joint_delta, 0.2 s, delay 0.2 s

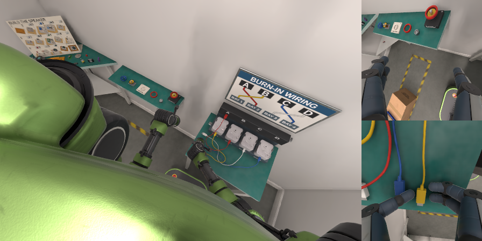R joints -52 -2 71 -45 -47 -107, 363 38 0, 5 -2 -100, -100 -7 -5, 25, tips 0 -21 130, 12 21 130, -12 21 130. L joints 4 -22 117 11 -71 81, 416 291 181, 38 51 -77, 19 -86 -48, 126, tips 0 75 145, 12 -74 147, -12 -74 147. Torso joints 814. Base. Camera 85 28 998, 38 20 -90, 46 -89 0

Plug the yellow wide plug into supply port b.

R499501497499502502489t500505500i500495500m500494500 L500500500500499500500i500500500m500500500 B500500500
